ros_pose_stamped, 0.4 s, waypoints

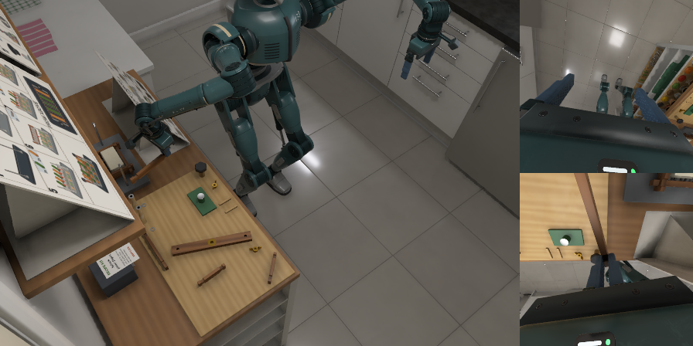R 153 -560 200, -2 17 -98, -99 -15 0, 9. L 540 210 391, 0 0 -100, 0 -100 0, 110. Base. Camera 1082 -953 1403, -44 39 -81, 65 76 1
right_pose: {position: {x: 0.1534, y: -0.5598, z: 0.2001}, orientation: {x: -0.756, y: 0.648, z: 0.066, w: 0.058}}
right_gripper: {position: 0.0093}
left_pose: {position: {x: 0.5400, y: 0.2098, z: 0.3909}, orientation: {x: 1.000, y: 0.000, z: 0.000, w: 0.000}}
left_gripper: {position: 0.1100}
base: {forward: 0.0000, left: 0.0000, turn_left: 0.000}

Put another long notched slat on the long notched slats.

right_pose: {position: {x: 0.0701, y: -0.6050, z: 0.2325}, orientation: {x: -0.864, y: 0.495, z: 0.078, w: 0.042}}
right_gripper: {position: 0.0000}
left_pose: {position: {x: 0.5399, y: 0.2095, z: 0.3911}, orientation: {x: 1.000, y: 0.000, z: 0.000, w: 0.000}}
base: {forward: 0.0003, left: 0.0000, turn_left: 0.000}
